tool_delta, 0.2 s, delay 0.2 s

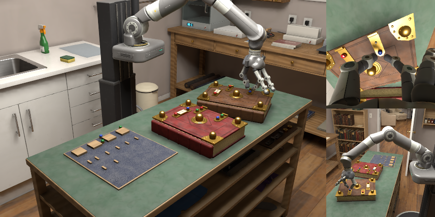R 475 637 1688, 0 100 0, 64 0 -77, 17, tips 0 -21 175, 30 120 161, 0 19 178, -30 119 162. Base. Camera 1616, 0 42 91, 100 0 0

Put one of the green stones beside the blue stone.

R431488469500500499506t500497501i500505496m500503500r500505495 B500500500
